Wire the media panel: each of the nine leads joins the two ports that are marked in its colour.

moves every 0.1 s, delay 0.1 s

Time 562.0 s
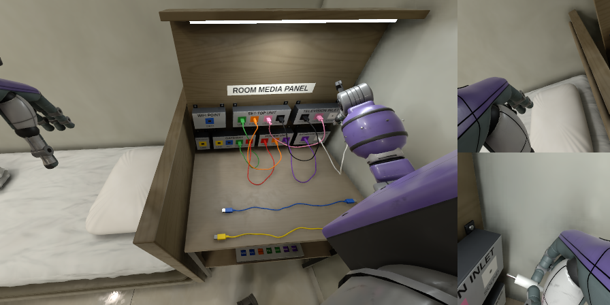C546 R616596382498589545600500504000t518536606i519555608m507546562r490544556e594577285 L419548302500600500545500411096t515512623i521394624m504394625r487393622e385538233 E473546

R501504510
R500502504500500499500t501518488i504481486
Rt501514491i503485490m500500499r500500499
Rt500510494i502489493
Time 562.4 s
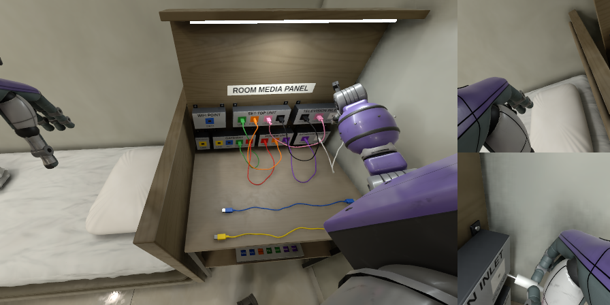C546 R617598385499589545600500503000t518535606i519555608m507546562r490544556e592576290 L419548302500600500545500411096t515512623i521394624m504394625r487393622e385538233 E473546

hold
hold
hold
hold
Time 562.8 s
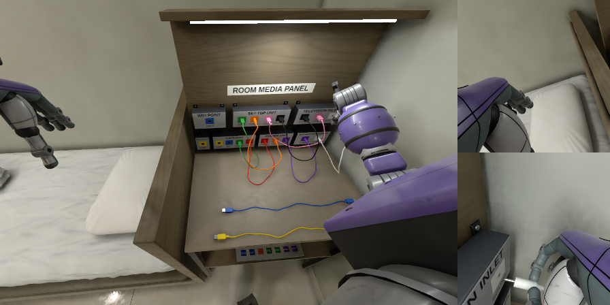C546 R617598385499589545600500503001t516535606i522555608m507546562r490544555e592576289 L419548302500600500545500411096t515512623i521394624m504394625r487393622e385538233 E473546

hold
hold
hold
Rt503511494m500499501r500500501
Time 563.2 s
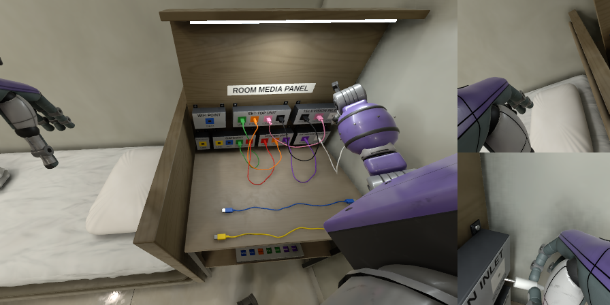C546 R617598385499589545600500503000t516535606i522555608m507546562r490544555e592576289 L419548302500600500545500411096t515512623i521394624m504394625r487393622e385538233 E473546

hold
hold
hold
R500500501497503500500
